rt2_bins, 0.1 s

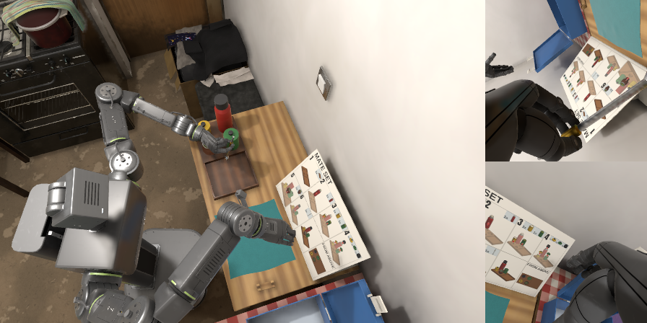R 567 -15 415, 0 0 -100, 100 0 0, 81, tips 13 -10 103, 18 89 104, 3 90 105, -11 90 102, -24 88 86. L 412 371 242, 93 25 -28, -28 96 -6, 7, tips 13 -28 104, 21 -47 106, 5 -49 105, -8 -35 47, -18 -35 43. Base. Camera 521 -228 1300, -5 44 -90, 100 3 -4

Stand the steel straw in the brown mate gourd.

0 128 128 128 128 128 128 0 128 128 128 128 128 128 128 128 128 128 128 128 128 128 128 112 139 128 132 119 129 255 128 128 128 128 128 128 128 128 128 128 128 128 128 128 128 128 128 128
